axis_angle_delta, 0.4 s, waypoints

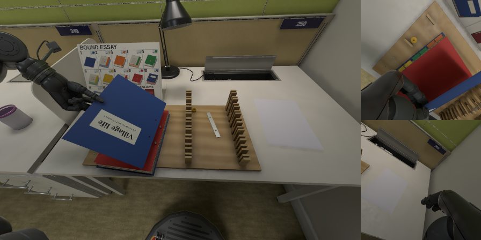R 369 -477 385, 0 0 -100, 100 0 0, 96, tips 15 -12 123, 21 106 124, 4 106 125, -13 107 122, -28 104 102. L 424 365 214, 7 -94 -34, 3 -34 94, 0, tips 14 -38 124, 21 -50 125, 6 -51 124, -10 -43 56, -22 -41 51. Base. Head 13 40. Camera 162 19 499, 62 17 -76, 22 -98 -4

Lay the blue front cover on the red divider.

right position: 0.0 0.0 0.0
left position: 0.0 0.4 -4.1; rotation: -1.00 -0.10 -0.01 7.4; thumb: 0.3 -1.9 -0.7; index: -0.1 1.2 -0.5; middle: 0.0 0.6 -0.3; ring: 0.0 0.1 0.0; little: 0.1 0.0 0.1
base: 0.0 0.0 0.0
head: 0.1 0.0
